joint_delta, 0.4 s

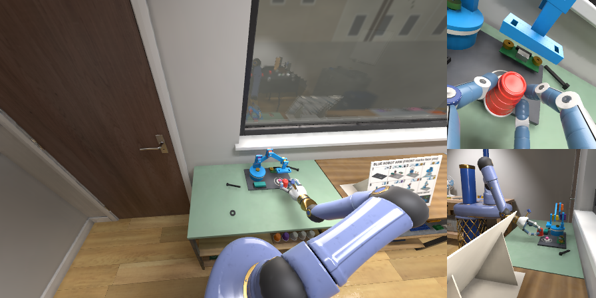R joints 72 63 23 116 -56 -49 81, 526 -286 875, 92 0 -38, 0 -100 -1, 29, tips 0 -41 148, 10 6 146, -13 8 147. Torso joints 591. Base. Camera 24 144 1623, 75 -6 -66, -8 -100 0

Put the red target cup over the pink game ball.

R478506508475519517502485t500505499i498497499m501497499 B500500500
